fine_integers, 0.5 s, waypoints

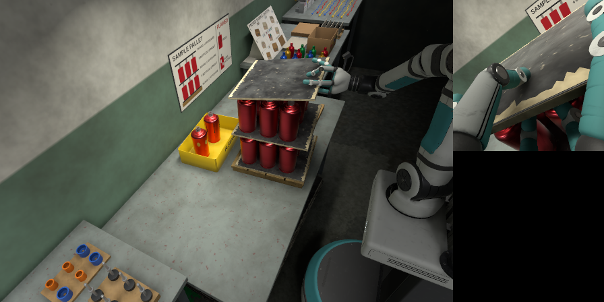R 493 -293 476, 100 7 1, 1 -1 -100, 5, tips 0 -10 146, 89 -29 145, 6 10 145, -6 9 146, -93 -32 143. Base. Camera 291 724 1040, 38 -62 -69, -89 -46 -8
49292,-29301,47581,-12426,11493,-11658,540,0,-956,14571,8920,-2931,14457,631,969,14474,-560,946,14557,-9344,-3176,14315,0,0,0

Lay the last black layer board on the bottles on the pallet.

48995,-29281,44892,-12763,11862,-11391,1798,100,2184,11847,8971,-2883,14456,189,-1184,13127,-439,-1722,12964,-9169,-2976,14444,10,18,0
